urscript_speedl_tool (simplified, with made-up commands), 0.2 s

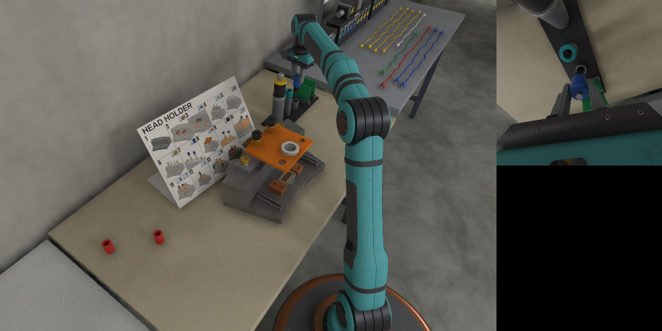R 210 788 1271, -1 100 0, -70 0 72, 31. Base. Camera 949, 0 72 70, 100 -1 0

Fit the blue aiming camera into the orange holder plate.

speedl(in_tool([0.150, -0.100, -0.212, 0.00, 0.00, 0.00]), a=5)
rq_move(255)
set_base([0.000, 0.000, 0.00])
